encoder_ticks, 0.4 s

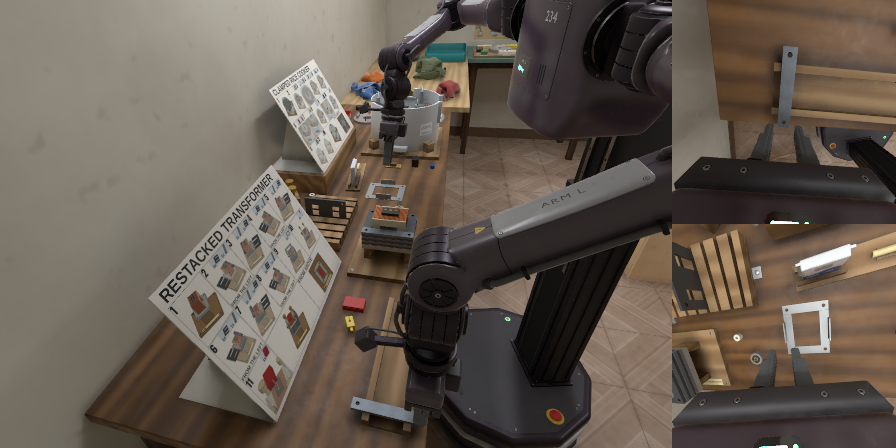R joints 80 77 -101 121 -61 -10 -31, 381 -273 129, 11 17 -98, -31 -93 -19, 21. L joints 90 73 -123 90 -57 0 -90, 413 459 60, 0 0 -100, -28 -96 0, 28. Torso joints 791. Base. Camera 514 775 629, 3 -82 -57, -100 0 -6
2958,2926,894,3428,1351,1938,1695,21,3070,2879,651,3067,1403,2049,1026,28,791,0,0,2048

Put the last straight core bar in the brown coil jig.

3007,2850,866,3373,1217,1931,1710,21,3071,2881,651,3069,1402,2049,1026,28,791,0,0,2048
